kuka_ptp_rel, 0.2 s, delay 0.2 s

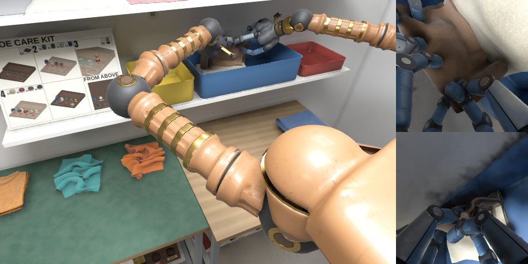R joints 43 99 -85 91 74 -39 -134, 953 -112 485, 74 42 -52, -57 0 -82, 10, tips 0 -7 177, -21 0 141, -4 22 180, -62 0 179. L joints 36 98 -84 91 63 -47 57, 953 52 484, 77 -36 -53, -57 0 -82, 9, tips 0 -1 171, 62 0 179, -1 -30 180, 21 0 141. Torso joints 346. Base. Camera -95 491 920, 73 -26 -64, -33 -94 1

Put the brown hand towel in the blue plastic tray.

R: PTP_REL {A1 0.23, A2 -0.13, A3 -0.02, A4 0.48, A5 0.01, A6 -0.20, A7 0.13}
R: GRIP(0.0)
L: PTP_REL {A1 0.15, A2 -0.15, A3 0.06, A4 0.38, A5 0.17, A6 -0.31, A7 0.11}
L: GRIP(0.0)
